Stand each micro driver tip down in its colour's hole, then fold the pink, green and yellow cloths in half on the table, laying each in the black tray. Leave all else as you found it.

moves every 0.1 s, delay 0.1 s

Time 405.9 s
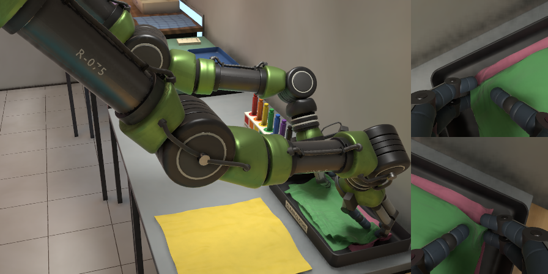C527 R587652439544589513567478430027t500475645i512518646m488520646e495577390 L573652487544589513482523404028t500526645i512480647m488481646e469576484

R501497498
R501497497i500503500 L499498503
R502497497 L499498503
R502497497 L499497504
R501496498 L499495503
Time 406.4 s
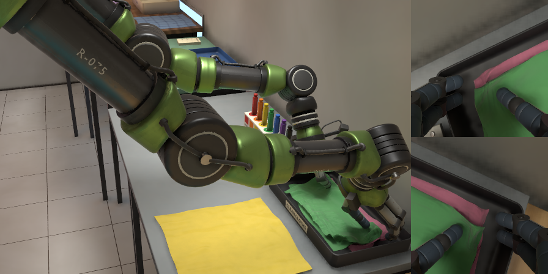C527 R588652438544589513567477430039t500471645i512527647m488527647e496577390 L573652488544589513482523404039t500529645i512473647m488473646e469575485

R500494498 L499493502
R499491497 L498491502
R499489496 L498489503
R500486496 L497487504
R500484496 L497485504
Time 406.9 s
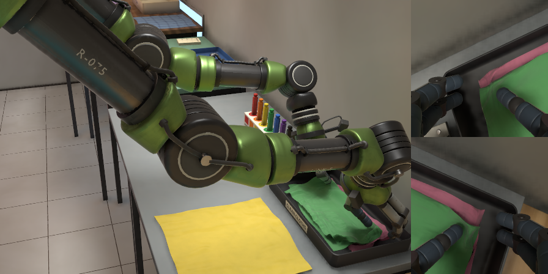C527 R589649437544589513568477430039t500471645i512528647m488527647e495578389 L573649490544589513482523404039t500529645i512473647m488473646e468576485

R500483496 L497483503
R499482496 L497481502
R496478496 L495478501
R491475496 L491475499
R485472496 L485472496
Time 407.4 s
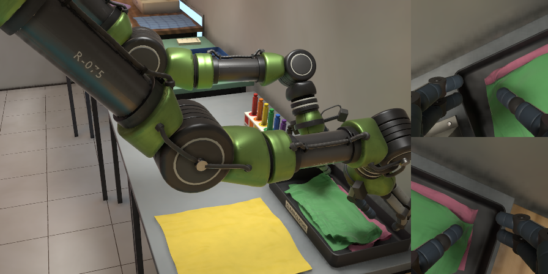C527 R588642436544589513568478430039t500471645i512528647m488527647e493579388 L572642491544589513482523404039t500529645i512473647m488473646e465578485

R481473495 L481472494
R483479496 L483479495
hold
hold
hold
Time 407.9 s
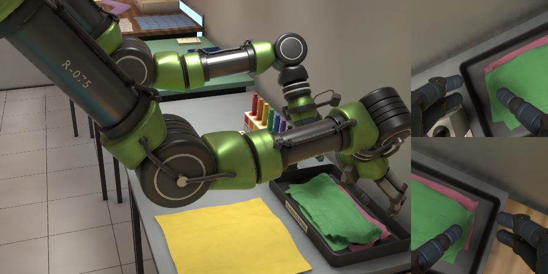C527 R583634434544589513567477430039t500471645i512528647m488527647e488583386 L567634489544589513482523404039t500529645i512473647m488473646e460582484

hold
hold
R493496497 L493496496
R486494495500501500500 L487494492499499500500
R476492491500503502500 L477492486498497501500
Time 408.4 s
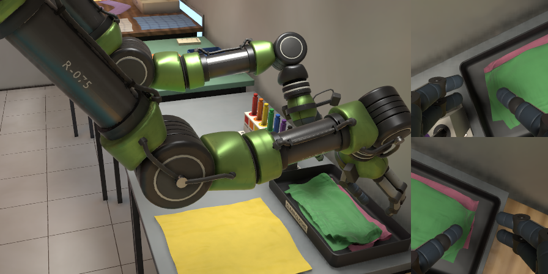C527 R582634434544589513567477430039t500471645i512528647m488527647e487584386 L566634489544589513482523404039t500529645i512473647m488473646e459583484

R467491489500507503500 L470491482497494502500
R461492487501512505500 L463492480496489504500
R457494486502515507500 L460494479495485505500
R457497486502518509500 L459497479494482506500
R458499487502519509500 L460499480493481506500
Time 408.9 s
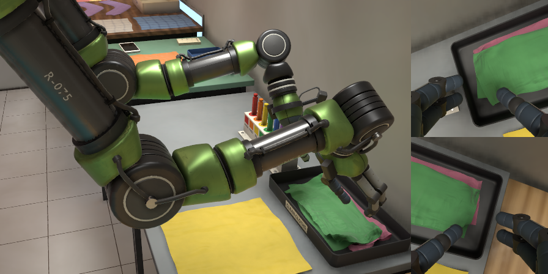C527 R569631429540591509559482421039t500471645i512528647m488527647e475591382 L554631482538591514493518402039t500529645i512473647m488473646e447590480

R460501487502519509500 L461501482493480507500
R461502488502519509500 L462502483493480507500
R462504488502519509500 L463503484493481507500
R462505488502520509500 L463504484493481506500
R462506488502520509500 L463506485493481506500
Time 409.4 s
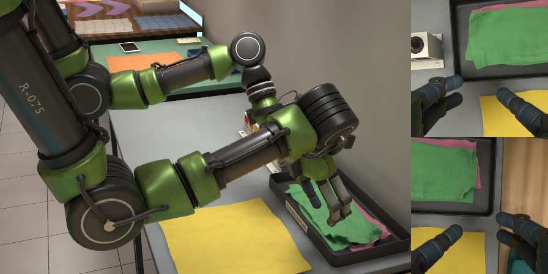C527 R553632424530595502538491408039t500471645i512528647m488527647e462596378 L538632475526596514519509402039t500529645i512473647m488473646e435595477

R462506488502520509500 L462507485493481506500
R461507488502519509500 L462508485493481507500
R461509488502519510500 L461509485493480507500
R460510488502519509500 L461510485493480507500
R460511488502519509500 L460511485493480506500
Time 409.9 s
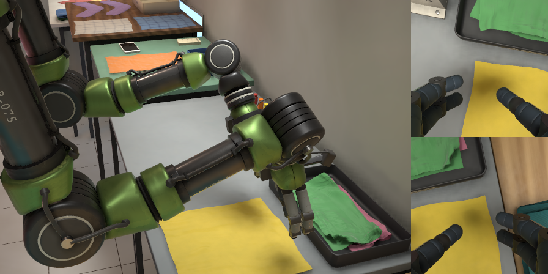C527 R538635419517599499512496401039t500471645i512528647m488527647e450599373 L523635469514599510544503410039t500529645i512473647m488473646e422598475

R458513487503519509500 L458513485493481506500
R456514487503519509500 L457514485493481506500
R457516487502518508500 L457516486494483506500
R459516488501516507500 L459516487495485505500
R466514489501512506500 L466514489496488504500
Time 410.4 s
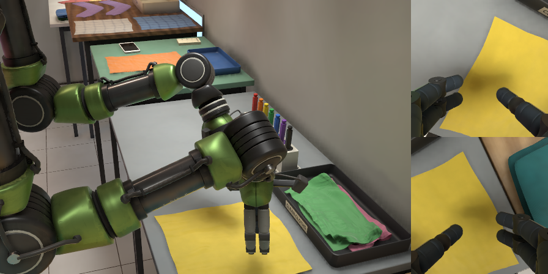C527 R521641414505600499487500401039t500471645i512528647m488527647e434600368 L507641463504600503565500424039t500529645i512473647m488473646e406600475

R473511492501509504500 L473512492497491503500
R484507495 L484507495
R491504497 L491504498
R497501499
hold
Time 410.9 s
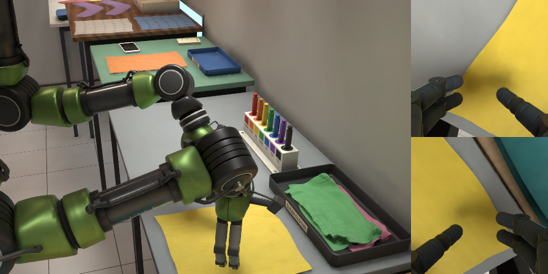C527 R513644411500600500477500403039t500471645i512528647m488527647e428599365 L498644460500600500573500431039t500529645i512473647m488473646e400599475

hold
B499500500
B490500500
B475501500
R496499499500500500500 B461501500
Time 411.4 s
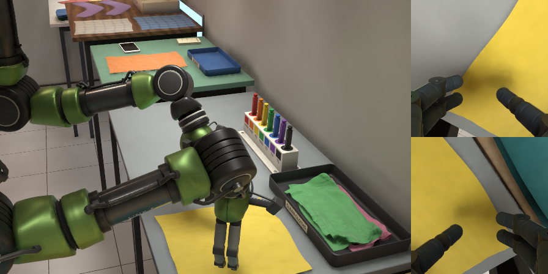C527 R511645411500600500477500403039t500471645i512528647m488527647e423599364 L497645460500600500573500431039t500529645i512473647m488473646e395599474

R493497498 B455501500
B459501499
B472501499
hold
hold
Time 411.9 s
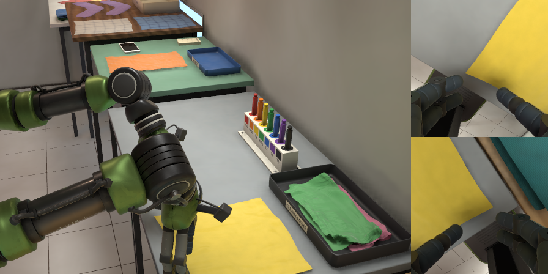C527 R489643405501600500476500403039t500471645i512528647m488527647e407599360 L475643454501600500572499431039t500529645i512472647m488473646e379599469

hold
L502501500
hold
hold
hold
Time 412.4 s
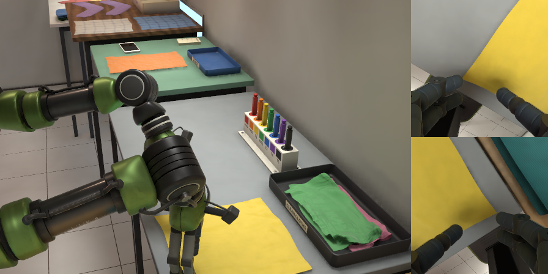C527 R493644406500600500476500403039t500471645i512528647m488527647e407599360 L479645454500600500572500431039t500529645i512472647m488473646e380599470

hold
hold
hold
hold
hold
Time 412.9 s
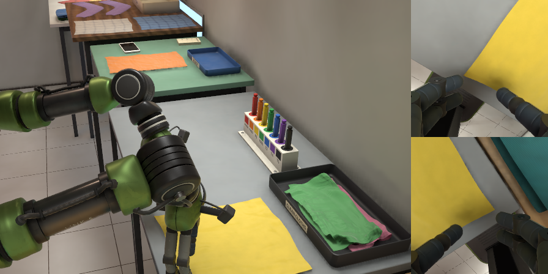C527 R493645406500600500476500403039t500471645i512528647m488527647e408599360 L478645454500600500572500431039t500529645i512472647m488473646e380599470

hold
R499503500 L498503500
R500508500 L499508500
R500515499 L498515499
R499519499 L497519499
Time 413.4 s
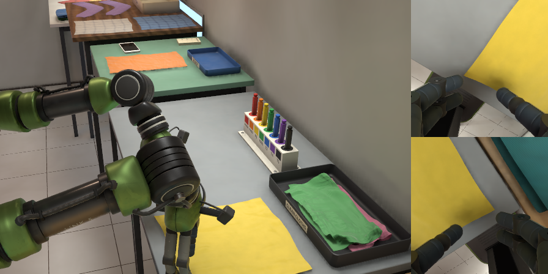C527 R492646406500600500477500403039t500471645i512528647m488527647e408599360 L478646454500600500572500431039t500529645i512472647m488473646e379599470

R498523498 L496522498
R498523499 L496523499
R499520499 L497521499
R499516499 L498517499501500500500
hold
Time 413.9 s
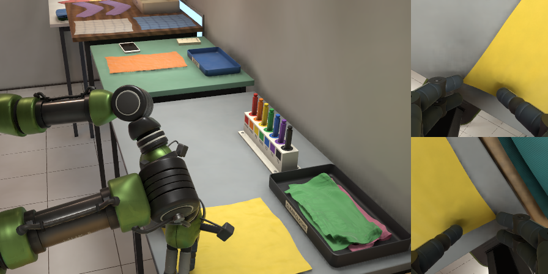C527 R492654405500600500476500403039t500471645i512528647m488527647e407599360 L477655454500600500572500431039t500529645i512472647m488473646e378599470

R499505500 L499505500
hold
R499500500
hold
hold
R499500500
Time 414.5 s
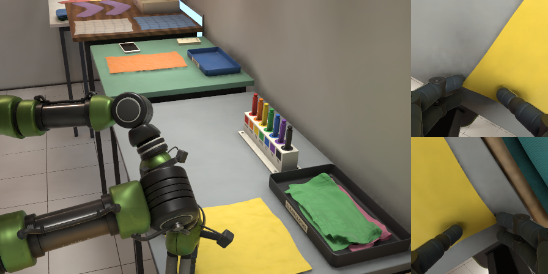C527 R492656405500600500476500403039t500471645i512528647m488527647e407599360 L477657454500600501572501431039t500529645i512472647m488473646e378599470

R499501500 L499501500
R499502500 L499502499
R499503500 L499503499
R499503500 L499503499
R499503500 L499503500
R499503500 L499503500
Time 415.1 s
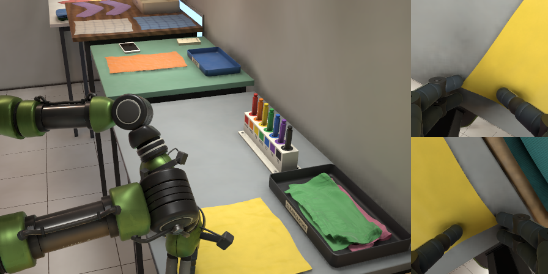C527 R492658405500600500476500403039t500472645i512528647m488527647e407599360 L477658454500600501572500431039t500528645i512472647m488473646e378599470

R499504500 Lt500500501
hold
R499503501 L499502499
R498503502t500499501 L500503498
R498503503 L500503496
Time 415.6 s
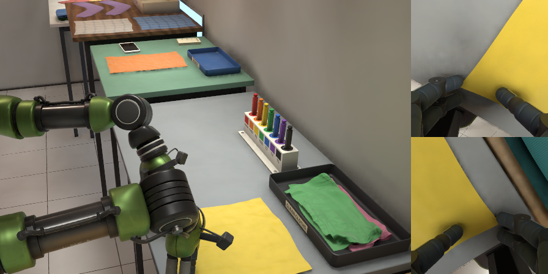C527 R492658406500600500476500403039t500472645i512528647m488528646e407599360 L477658454501600500573500431038t500527645i512472647m488473646e378599470

R498502504i500499500 L500503496t500502501
R497502504i500498500 L499502496500500501500
R497503505 L499502495t500504501
R497502504t500496501i500497499 L499502495t500505501
R497502504t500495501 Lt500506501
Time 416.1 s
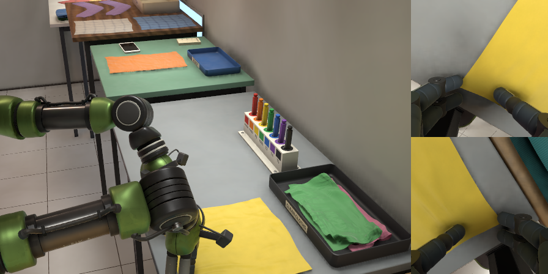C527 R492658407500600500476500403037t500474645i512529647m488528646e407599359 L478658452500600500573500431036t500525645i512472647m488473646e379599470

Rt500494502i500497500 L499502497t500507501i500501500
Ri500500501
Rt500493502 Lt500507501
Ri500501500 Lt500507501
Rt500492501
Rt500501501i500495500m500496500 Lt500499501i500504500m500504500
Rt500504500m500495500 Lt500497500i500505500
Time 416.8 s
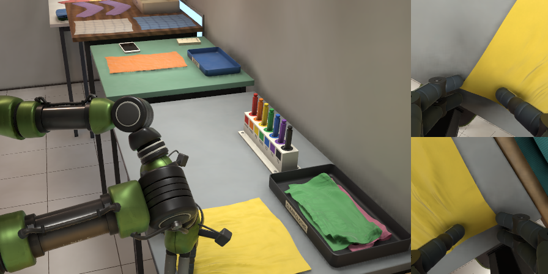C527 R492658408500600500476500403037t500473645i512527647m488528646e407599359 L477658452500600500573500431038t500528645i512473647m488473646e379599470

Rt500505500i500495500m500495500 Lt500496500i500505500m500504500
R498503499t500505500i500494500m500495500 Lt500495500i500505500m500504500
Rt500503500i500494500m500495500 Li500505500m500504500
Rt500500499i500495500m500495500 Lt500495500i500505500m500504500
Ri500494500m500495500 Lt500495500i500506500m500504500
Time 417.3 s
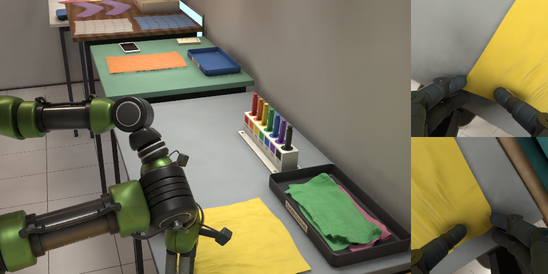C527 R492657408501600501476501403026t500476646i512519647m488520646e407599359 L478658451500600500573500431028t500524646i512478647m488479646e379599470

Ri500494500m500495500 Lt500495500i500505500m500504500
Rt500499500m500495500 L498503501t500494500i500505500m500504501
Ri500494499m500495500 Lt500494500i500506500m500504501
Ri500494499m500495500 Lt500493499i500506500m500505500
Rt500499500m500495500 Lt500498499i500506500m500506500
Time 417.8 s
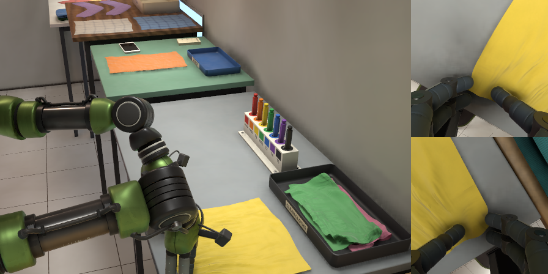C527 R492658407500600500476500403022t500474645i512514647m488513647e407599359 L478657451501600500573499431019t500522647i512486647m488485647e379599470

Ri500495500m500495500 Li500506500m500506500
Ri500496501m500495500 Li500506500m500506500
Ri500496501m500494500 L498503501i500506500m500506500
Ri500495500 Li500506500m500506500
R499503501i500493499m500493499 Li500506500m500506500
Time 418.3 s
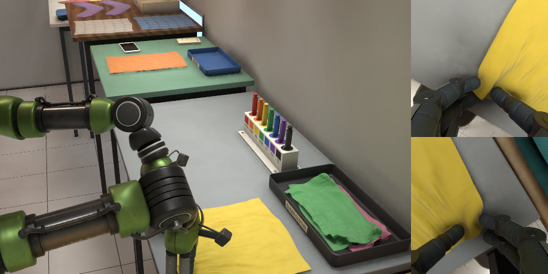C527 R492657407500600500477500403018t500473645i512507647m488510648e407599359 L477657452500600500573500431011t500521646i512493647m488492647e379599470

Rm500492499 L500502499i500506499m500507499
Lt500497499i500504498m500504498
Ri500498500m500492499 Lt500492498i500508496m500506497
R499503501m500491498 L500502500t500487496i500511495m500508496
R499502501t500503499i500498499m500494497 Lt500488496m500508496
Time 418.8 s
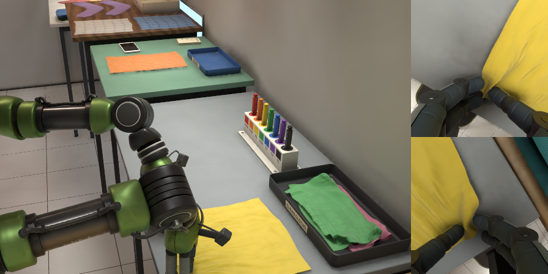C527 R491657407500600499477499403014t500473645i512501647m488508648e407599359 L478658451500600500573500431000t500517644i512500645m488499645e379599470

Rt500508498i500494497m500490495 L499501501t500490496i500508497
Rt500513496i500491495m500490495 L499502501m500506497
R499501500t500511497
R499501500t500508498i500495498m500495498
R500502500m500497499
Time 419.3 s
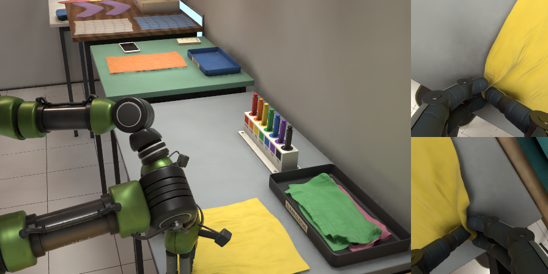C527 R491658408500600500477500403000t500482643i512495644m488496643e407599359 L478658451500600500573500431000t500515644i512501645m488501645e379599470

R500503500
R500504499t500506498m500497499 L499503501
hold
R500503499 L499502501
hold
R500502499
hold
L499503501
hold
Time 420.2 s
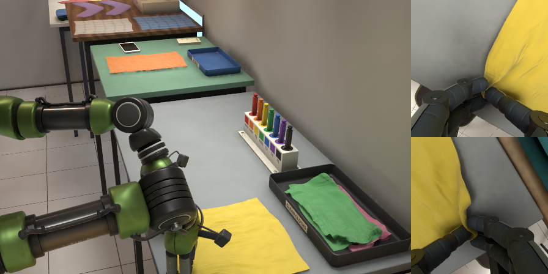C527 R491658408500600500477500403000t500482643i512495644m488495643e407599359 L478658451500600500573500431000t500515644i512501645m488501645e379599470

hold
R500499499 L499499501
R500495499 L499495501
R500489499 L500489501
R500482500 L501482500
R501477501 L501477500
R501474501 L502474501i500507496
R503473501 L503473501
